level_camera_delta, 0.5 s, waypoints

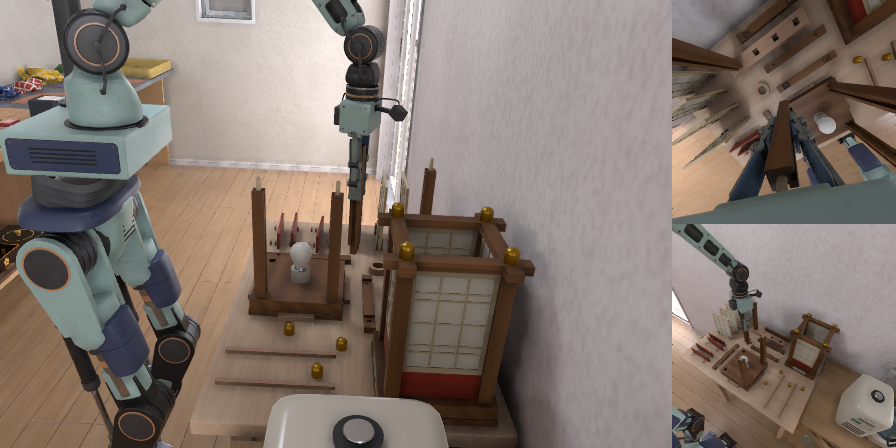R 61 381 1030, 1 100 0, -32 0 -95, 21. Base. Camera 601, 2 41 91, 100 -4 0

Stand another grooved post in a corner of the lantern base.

R466523502500468502488 B500500500
